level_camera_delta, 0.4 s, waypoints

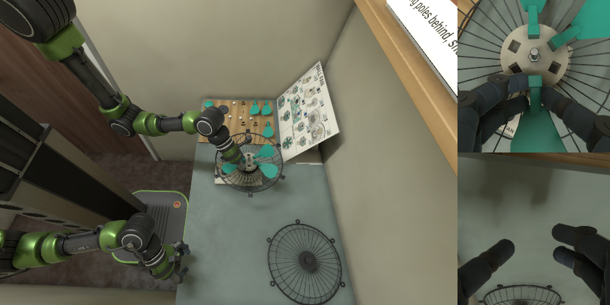R -146 770 36, 34 94 6, -18 1 98, 34, tips 0 -26 146, 12 25 146, -12 25 147. L 49 699 377, 35 92 19, 39 4 -92, 7, tips 0 13 145, 12 -12 147, -12 -11 146. Base. Camera 877, 0 86 51, 100 0 0

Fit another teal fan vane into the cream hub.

R500500501500500500499t500500500i500500500m500500500 L499504500500500498493t500491497i500509497m500508497 B500501500
